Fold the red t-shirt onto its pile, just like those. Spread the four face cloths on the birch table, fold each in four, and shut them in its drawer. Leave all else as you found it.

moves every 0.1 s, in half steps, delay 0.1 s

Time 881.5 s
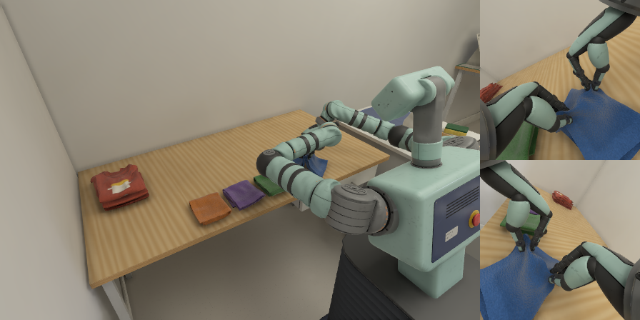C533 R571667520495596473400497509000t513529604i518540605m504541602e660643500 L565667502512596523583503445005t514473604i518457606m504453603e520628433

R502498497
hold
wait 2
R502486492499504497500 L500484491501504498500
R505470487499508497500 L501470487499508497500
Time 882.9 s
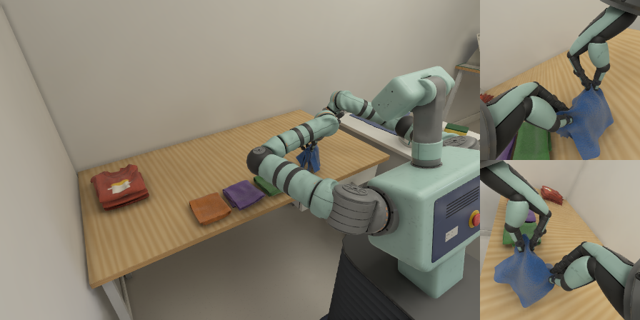C533 R574652511496596472404504529000t513529604i518540605m504542602e666633502 L565652494523596518572496430005t515473605i518458606m504454603e512621427

R510484457495520493500 L499484465495520493500
R510488453495520493500 L498488462492522493500
R510490449492522493500 L498490458492522493500
R510490444492522493500 L497490455493522492500m500507497
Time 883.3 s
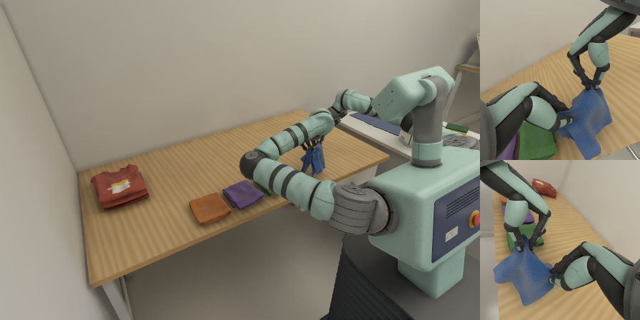C533 R577649502497595469410511542000t513529604i518540605m504542602e670628503 L565648487530595510560490420005t516473605i518458606m504454603e507621421

R511492442493522492500 L500492454493522492500
R516492442491522491500 L503494454490522492500
R519494444490518492500 L508496456490520492500
R525498447490516492500 L516498459490518492500
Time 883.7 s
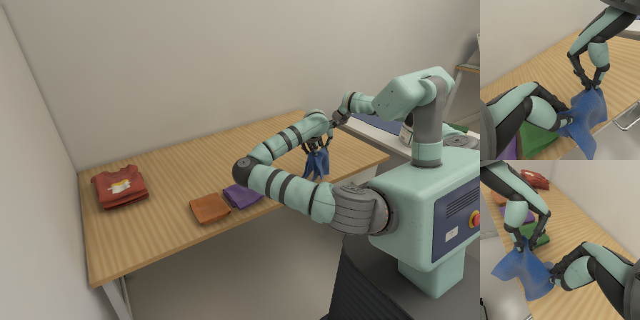C533 R580647490496593464420518557000t512529604i518540605m504542603e672622503 L565647477536593499545482412005t516474605i518458605m504455603e501622415

R530502446489514491500 L523502455489516491500
R532506442487514490500 L527506451487514490500e496514491
R532512442487512490500e508498498 L528512449484514491500e498518495
R531516444486510492500 L527518451484512491500t501463481
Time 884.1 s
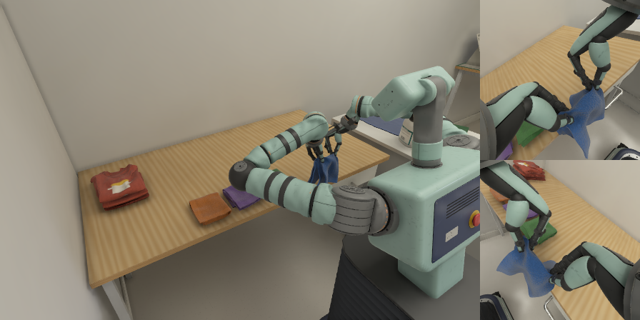C533 R586648477497590457428528564000t512529604i518540605m504542603e674617503 L570648466541590487532473409004t516474605i518458605m504456603e499624412

R529520452486508492500 L523520458488510493500
R523520463488506493500 L518522467490508494500
R514522476491504495500 L513524480491504495500
R507526488495502497500 L507526488493502496500m500506497
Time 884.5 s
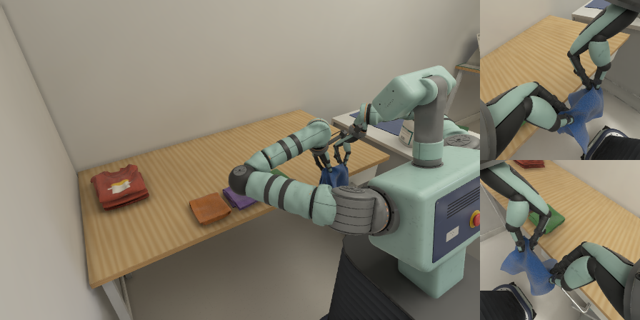C533 R592653467499586449434538565000t512529604i518540605m504542603e676618502 L575653457544586476523463410004t517474605i518458605m504456603e499627410

R504532493496500495500 L504530493495500497500
R501536494 L503534495497500498500
R500538496498500499500 L502536497e502542492
R502538497 L502538497498500499500
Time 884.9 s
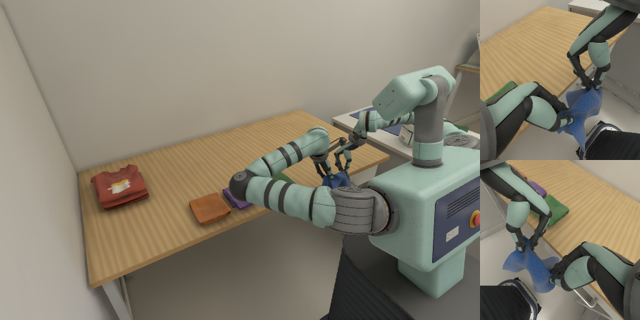C533 R593660465501584446436542565000t512529604i518540605m504542603e676622502 L576660455546584472522458412004t516474605i518458605m503456603e499632410

R502536497498500499500 L501536498
R502530497 L501532498
R501516498 L499518497
hold
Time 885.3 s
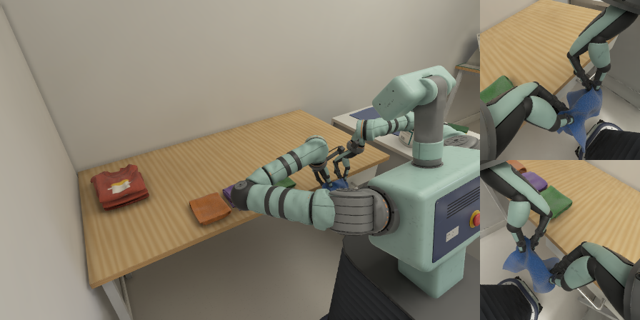C533 R593669464501583445436543564000t512529604i518540605m504542603e677628502 L576669455547584471522458412004t516474605i518458605m503456603e500640408

R501498498
hold
hold
hold
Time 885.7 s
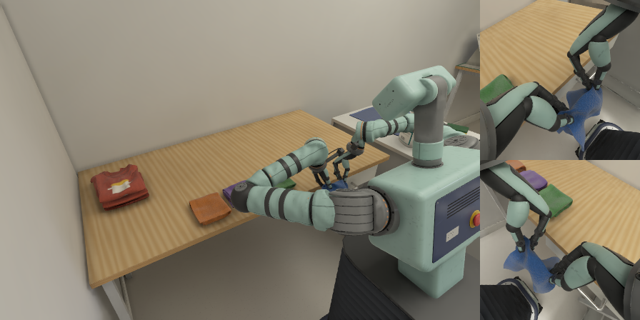C533 R593670464501583445436543564000t512529604i518540605m504542603e677629502 L576669455546584471522458412004t516474605i518458605m503456603e500640407

hold
hold
R496500507502500501500 L496500507
R491504516 L491504516
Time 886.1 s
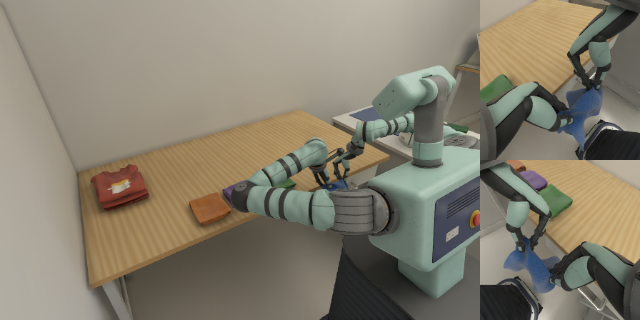C533 R593670465501583445436543564000t512529604i518540605m504542603e677629502 L576669455546584471522458412004t516474605i518458605m503456603e500640407

R488508521503500502500 L488508521503500499500
R486508524 L486508524
R485508526503500502500e494520499 L485506526502500501500
R484506528 L484506528503500502500
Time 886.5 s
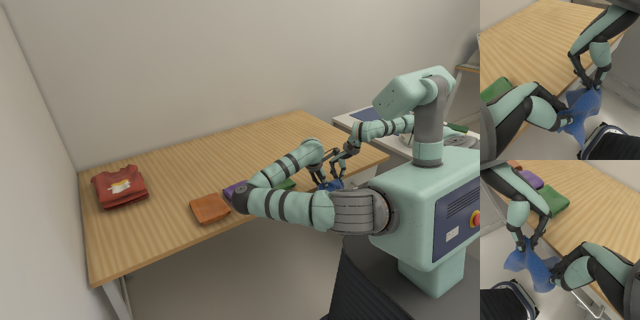C533 R590672469500584446436541565000t512529604i518540605m504542603e676630502 L574671460547584472522458412004t516474605i518458605m503456603e500642407

R483506531 L483508531
R482506533502500501500 L481506535e510518506
R481506535 L481506535
R480506537 L480506537
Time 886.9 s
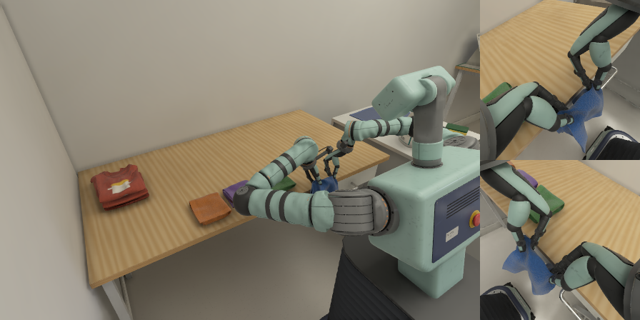C533 R586674477500585447435540565000t512529604i518540605m504542603e675633502 L570674467546585473522460411004t516474605i518458605m503456603e502645408

R477504538502502501500 L479504538
R476502539 L478502540
R478502540 L476502539
R478502540499500502500 L478502540500500500500
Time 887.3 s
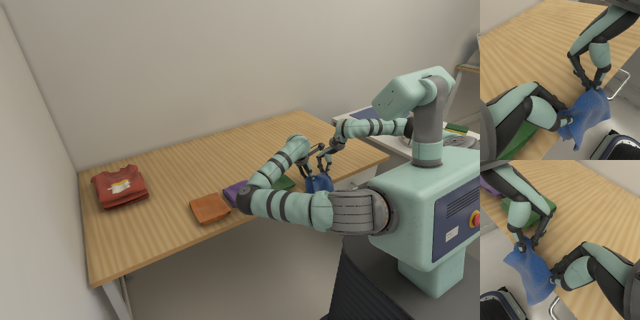C533 R581675486499585448436540565000t512529604i518540605m504542603e671635502 L564675477546585473522460411004t516474605i518458605m503456603e504646411

R478502540498500499500 L478502540498500499500
R477502542497500498500 L478502540497500498500
R476500539 L478502540
R477500538 L477500538
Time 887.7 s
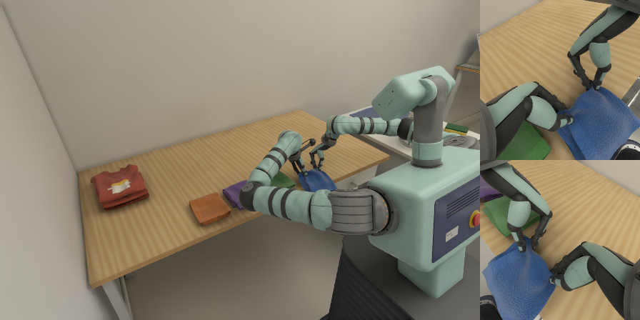C533 R576677496500584445436542564000t512529604i518540605m504542603e666636502 L559676486547583471521458412004t516474605i518458605m503456603e506645415

R480500537500500500500 L478498536500500500500
R481500535 L481498535
R482500533 L482500533
R483500531 L483500531
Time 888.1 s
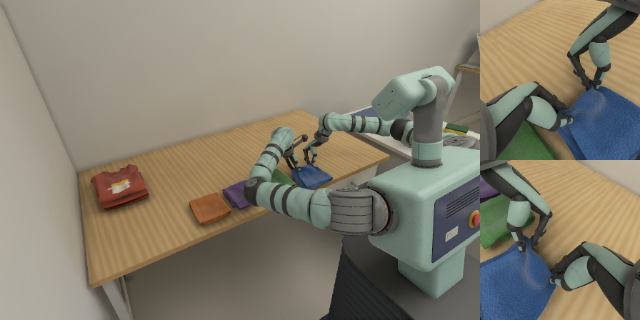C533 R571677504500583445436543564000t512529604i518540605m504542603e660636501 L554677495547583470521457412004t516474605i518458605m503456603e510644419

R484498528 L484500528
R485498526 L484498525
R486498522 L487498523
R490498517 L490498517
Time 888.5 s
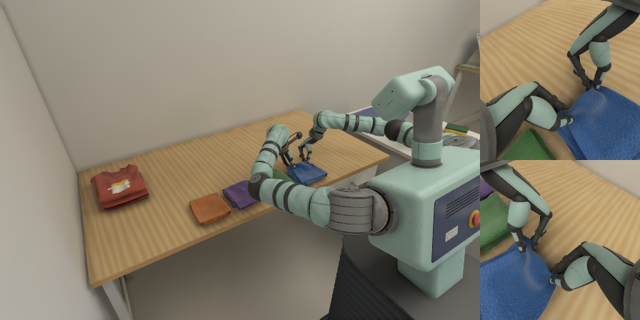C533 R567678511500583445436543564000t512529604i518540605m504542603e654636501 L550678502547583470521457412004t516474605i518458605m503456603e513643423

R495498509 L493498508
hold
hold
hold
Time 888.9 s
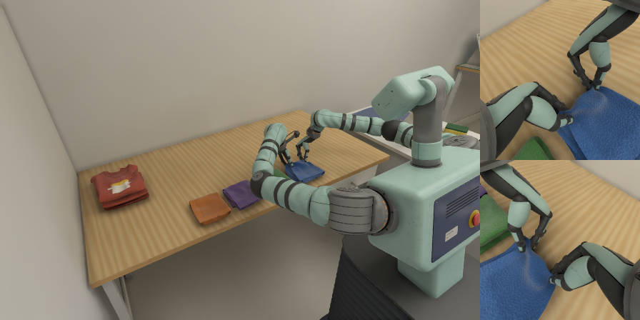C533 R565678514500583445436542564000t512529604i518540605m504542603e652636500 L548678505547583471521457412004t516474605i518458605m503456603e515643425

hold
L501496498
R501496498
hold
R501496498
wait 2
R502494501t505531485i496480489m500497498 L501496498t501467484i497521488m501504498
Rt502513494i499498497m499508501 L500494500t498484494i499502498m501493501
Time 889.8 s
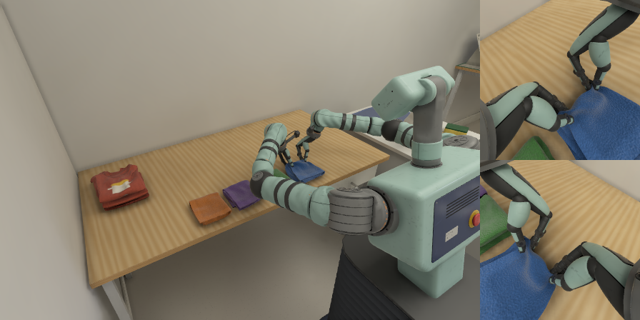C533 R565678514500583445436542564000t512529604i518540605m504542603e652636500 L549678505547583471521457412004t516474605i518458605m503456603e515643425

R500494500t501491500i500518501m499520503 L498494499t497506499i500482501m501485502
R500494500t501482500i500522500m499523502 L498494499t496514500i500478500m500482502
R500494500t502478501i499524499m500519502 L498492499t496518500i499480499m500481501
R500494500t500486500i499515499m500509500 L498492499t498514500i500486498m500489500
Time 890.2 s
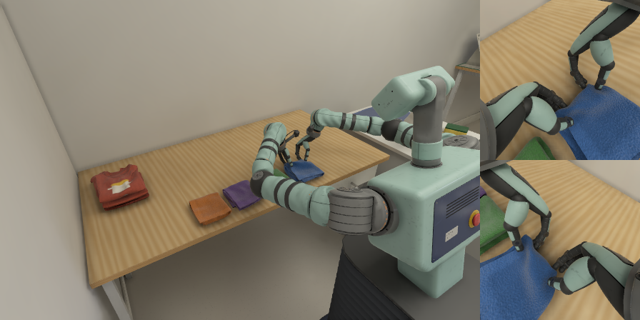C533 R565677515500584445436542564026t513521604i518557606m503561605e651636500 L548677505547583471521457412027t514480604i518441606m504440605e515642425

R500492500t500495500i499507500 L498494499t499505500i500494499m500495500
L500494500i500499500
R502494501i500499500 L500494500t500499500m500501500
R502494501i500499500 L498494499
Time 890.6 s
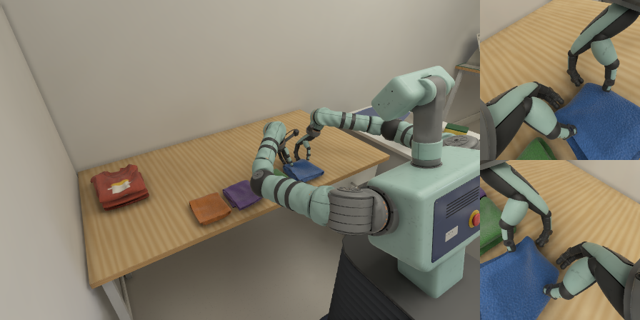C533 R565677515500584445436542564043t513512604i517567605m503567605e651635500 L548676506547583471521457412044t512489605i518433605m503433605e515642425

hold
hold
hold
R500480500503502502500t500501500i500499500m500499500 L498480499503498502500t500498500i500501500
R501460503510504503500t500509499i500495500m500497500 L497462501507496504500t501489499i500507500m500503500
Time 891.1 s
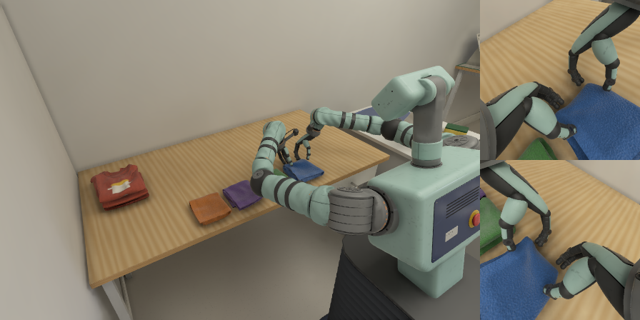C533 R565676516500583445436542564042t513512604i517567605m503567605e651635500 L547676506547583471521457412042t512488604i517433605m504433605e515641426

R503450504513506505500t500502500i500498500m500498500 L497452501510494508500t500496500i500503500m500501500e497488501
R503450502515506506500t500506500i500496500m500498500 L497450498509494509500t501487498i500509499m500505499
R506458501515506506500t501518496i500488498m500493499 L494458494509494509500t500504500i500498500m500501500
R509468500518506505500t500503500i500497500m500499500 L494466494507494508500
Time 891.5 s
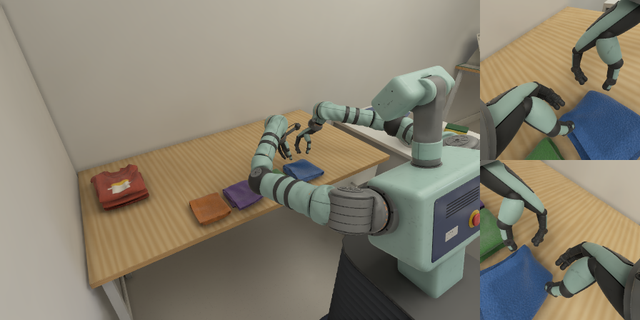C533 R565667517495588453437534570035t513516604i517564605m503564605e654630502 L546667506544587478527464411032t513481604i517438605m504435605e513638425

R511472501520506504500t500496500i500502500m500499500 L490472492504494509500m500498501
R515474502520506504500t499490502 L486474488506494510500
R521476500521506503500 L482474483505494512500m500499500
R527478501523506504500 L478474481503494511500
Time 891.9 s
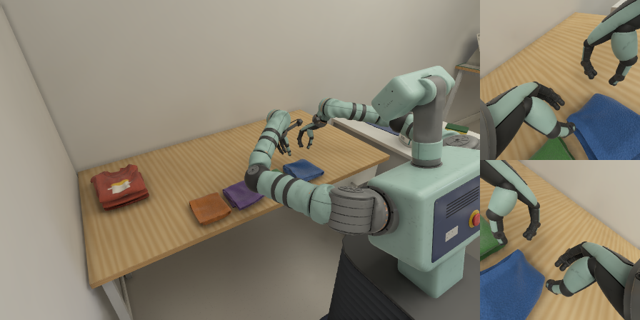C533 R567662518490594467439521577030t513519604i517561605m503562605e659627503 L544661505538591484534470411037t513485604i517436605m504435605e510635423

R531480501524506502500 L473476478503494511500
R534482501523508499500 L471480475501494510500
R536484502523508499500 L467482473501494510500
R540486502523508499500 L464484471500494512500
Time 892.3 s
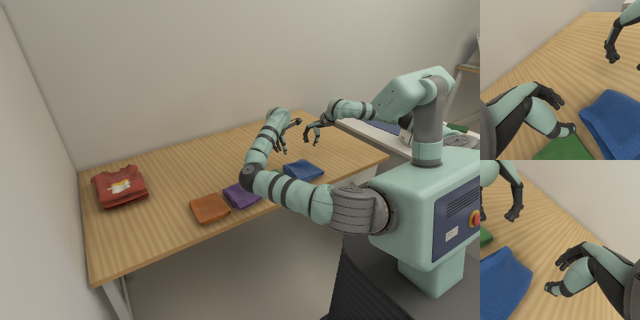C533 R574658520487598485444505583034t513516605i517563605m503562605e667624503 L538657501531594488540476412038t513486604i517436605m504435605e506631419

R544490499523506499500 L463488468499496511500
R544492499522506498500 L466490467498496508500
R542492498520508497500 L466492467498496508500
R539494499518508496500 L467494468498498508500
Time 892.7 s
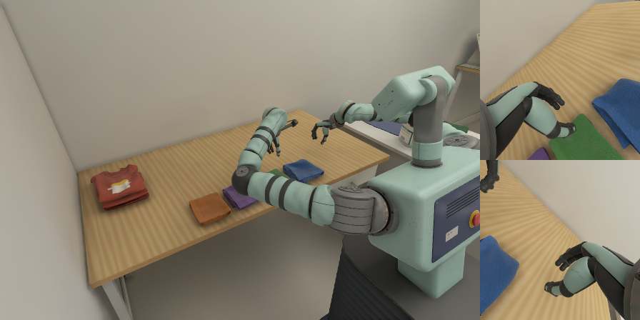C533 R583656521487599504448490585034t513516605i517563605m503562605e676623502 L529655494524596489545479414038t513486604i517436605m504435605e500629413

R536496497516506495500 L471494470497498505500
R531498497514504496500 L475494475497498505500
R519498499508502498500 L485496485
hold
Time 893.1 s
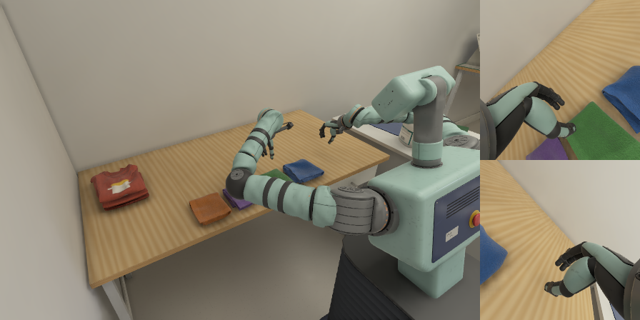C533 R591655521490598517452480585034t513516605i517563605m503562605e682622501 L522654488520597488548480415038t513486604i517436605m504435605e497627407

R501496498500500500500
L501498498
hold
hold
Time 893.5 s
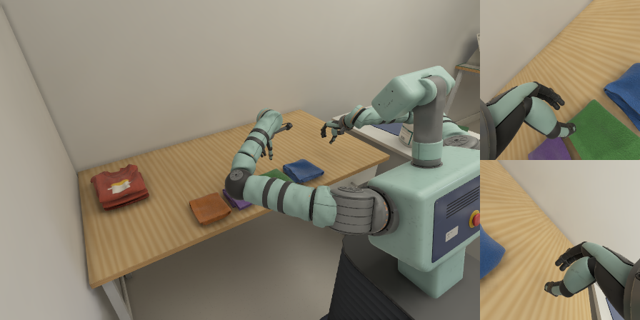C533 R592655521490598518452479585034t513516605i517563605m503562605e682622501 L522654488519597487548480415038t513486604i517436605m504435605e496627406

B497500500
B488499500
B476497500
B464496501
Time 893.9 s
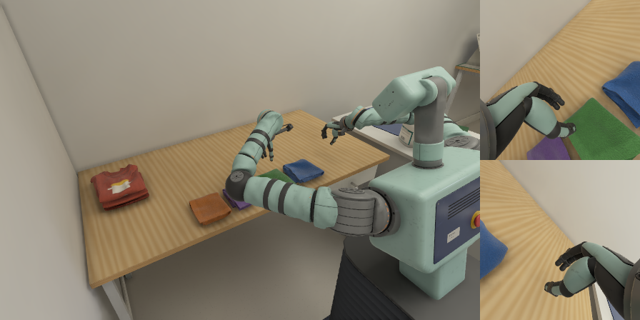C533 R593656519490598518452480585034t513516605i517563605m503562605e684622499 L523655486520597487548479415038t513486604i517436605m504435605e498627404

B454496501
B446495501
B441494501
B439494502
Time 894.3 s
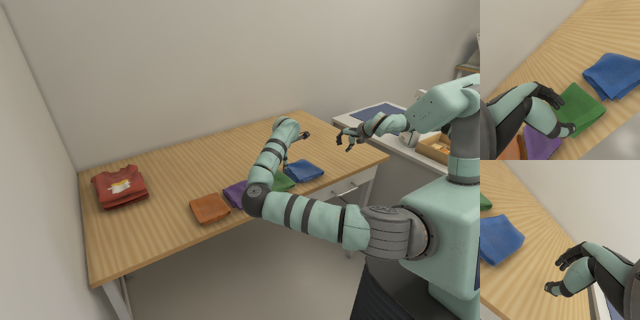C533 R606655500490598518452479585034t513516605i517563605m503562605e695621483 L536654466519597488548480415038t513486604i517436605m504435605e509627388

B440494502
B443494501
B448494501
B456495501
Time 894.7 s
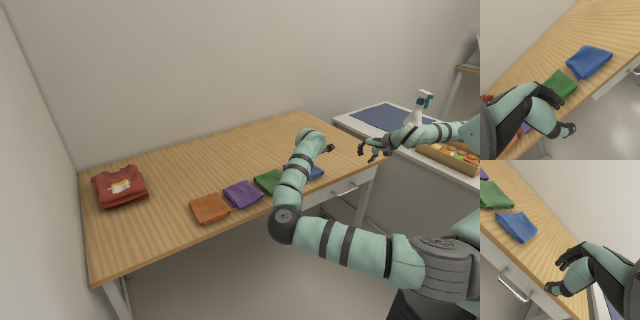C533 R620655478490598518452479585034t513516605i517563605m503562605e709622462 L550654444519597488549480415038t513486604i517436605m504435605e524627366

B467497501
B479498500
B491499500
hold
